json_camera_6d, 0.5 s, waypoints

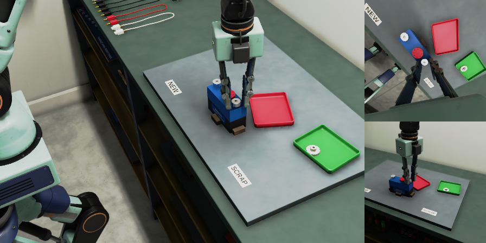R 121 -53 1012, 8 74 67, 99 -11 1, 26. Base. Camera 761, -7 -74 -67
{"arm": {"position": [0.121, -0.053, 1.012], "rotation": [-0.084, -0.666, 0.741, 0.994, -0.113, 0.012], "gripper": 0.026}, "base": [0.000, 0.000, 0.000]}

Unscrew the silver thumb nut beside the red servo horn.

{"arm": {"position": [0.118, -0.053, 1.012], "rotation": [0.400, -0.640, 0.656, 0.913, 0.217, -0.344], "gripper": 0.016}, "base": [0.000, 0.000, 0.000]}
